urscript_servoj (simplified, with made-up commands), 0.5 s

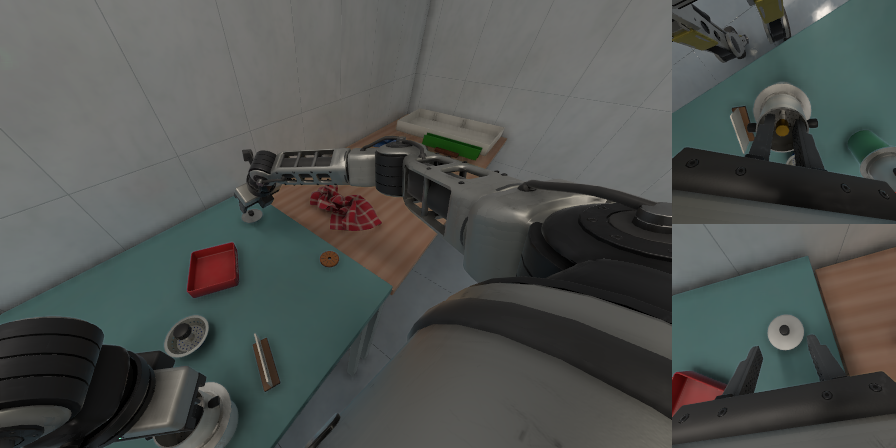R joints 72 31 -85 66 -123 48 36, 667 -191 84, 59 9 -80, 15 -99 0, 58. L joints 104 28 -115 136 -94 68 -105, 257 85 128, 0 1 -100, 53 85 0, 24. Torso joints 483. Base. Camera 104 -52 510, 56 -45 -70, -63 -78 0
right: servoj([1.2563, 0.5407, -1.4805, 1.1515, -2.1536, 0.8426, 0.6354])
right: rq_move(120)
left: servoj([1.8197, 0.4813, -2.0121, 2.3810, -1.6464, 1.1947, -1.8395])
left: rq_move(199)
set_torso([0.483])
set_base([0.000, 0.000, 0.0000])

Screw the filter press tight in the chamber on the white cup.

right: servoj([1.2540, 0.5401, -1.4809, 1.1491, -2.1542, 0.8393, 0.6349])
left: servoj([1.7911, 0.4868, -1.9904, 2.3790, -1.6586, 1.2225, -0.7268])
set_torso([0.484])
set_base([0.000, 0.000, -0.0001])
